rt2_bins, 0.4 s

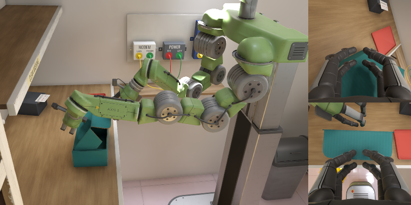R 547 3 184, 61 1 -79, 1 -100 0, 14, tips 19 -15 147, 18 15 147, -18 14 146, -18 -15 146. L 714 3 144, 21 -63 -75, -43 -75 51, 14, tips 18 15 147, 18 -15 147, -18 -15 146, -18 15 146. Base. Camera 577 1055 851, -17 -85 -50, -99 16 5

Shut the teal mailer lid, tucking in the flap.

0 129 129 122 128 118 126 226 128 128 128 128 128 128 128 128 128 128 128 128 121 128 117 129 142 123 226 128 128 128 128 128 128 128 128 128 128 128 128 128 128 128
